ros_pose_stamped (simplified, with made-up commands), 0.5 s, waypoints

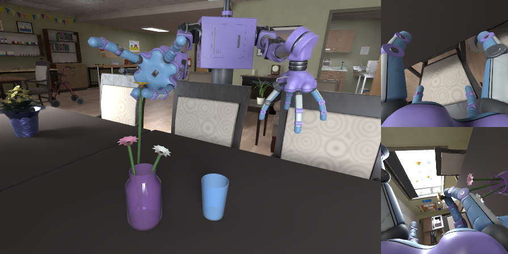R 997 -438 1107, 95 -24 -22, 4 75 -66, 136, tips 0 -141 158, 12 -1 179, -2 14 181, -140 0 160. L 746 101 968, -12 12 -99, -33 -94 -8, 195, tips 0 110 179, 110 0 179, 0 -110 179, -110 0 179. Camera 1517 -376 1177, -95 10 -31, 10 99 2
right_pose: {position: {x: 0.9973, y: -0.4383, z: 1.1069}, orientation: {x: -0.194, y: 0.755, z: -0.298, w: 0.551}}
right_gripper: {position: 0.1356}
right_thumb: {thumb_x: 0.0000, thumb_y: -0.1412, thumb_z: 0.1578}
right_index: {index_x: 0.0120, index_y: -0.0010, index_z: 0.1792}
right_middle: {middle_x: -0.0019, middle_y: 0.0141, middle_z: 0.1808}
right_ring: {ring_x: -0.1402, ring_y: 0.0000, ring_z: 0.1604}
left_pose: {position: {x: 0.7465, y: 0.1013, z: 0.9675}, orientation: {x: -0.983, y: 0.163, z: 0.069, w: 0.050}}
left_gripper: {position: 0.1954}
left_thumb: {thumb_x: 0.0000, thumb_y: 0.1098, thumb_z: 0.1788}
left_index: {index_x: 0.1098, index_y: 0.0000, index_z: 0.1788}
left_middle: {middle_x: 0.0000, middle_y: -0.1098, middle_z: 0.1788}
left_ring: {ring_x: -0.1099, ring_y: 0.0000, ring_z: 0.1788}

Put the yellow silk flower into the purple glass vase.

right_pose: {position: {x: 0.9947, y: -0.4397, z: 1.0172}, orientation: {x: -0.169, y: 0.762, z: -0.272, w: 0.563}}
right_gripper: {position: 0.1208}
right_thumb: {thumb_x: 0.0000, thumb_y: -0.1420, thumb_z: 0.1575}
right_index: {index_x: 0.0048, index_y: 0.0041, index_z: 0.1755}
right_middle: {middle_x: 0.0037, middle_y: 0.0056, middle_z: 0.1765}
right_ring: {ring_x: -0.1402, ring_y: 0.0000, ring_z: 0.1603}
left_pose: {position: {x: 0.7465, y: 0.1013, z: 0.9676}, orientation: {x: -0.983, y: 0.163, z: 0.069, w: 0.050}}
